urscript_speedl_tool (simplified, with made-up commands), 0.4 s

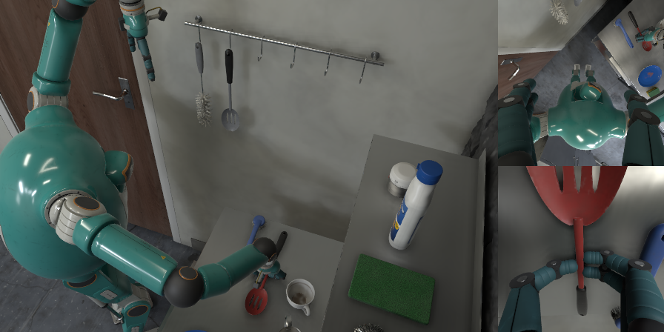R 65 1335 720, 8 98 20, -94 0 35, 5, tips 0 -12 129, 12 10 129, -12 9 130. L -285 722 1034, 0 100 0, 42 0 -91, 126, tips 0 75 145, 12 -74 147, -12 -74 147. Camera 1336, 0 74 67, 100 0 0

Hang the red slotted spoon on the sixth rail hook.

right: speedl(in_tool([-0.007, -0.001, -0.029, 0.00, 0.00, 0.00]), a=5)
right: rq_move(255)
right: set_thumb([0.000, 0.000, 0.000])
right: set_index([0.000, 0.000, 0.000])
right: set_middle([0.000, 0.000, 0.000])
left: speedl(in_tool([0.000, 0.000, 0.000, 0.00, 0.00, 0.00]), a=5)
left: rq_move(0)
left: set_thumb([0.000, 0.000, 0.000])
left: set_index([0.000, 0.000, 0.000])
left: set_middle([0.000, 0.000, 0.000])
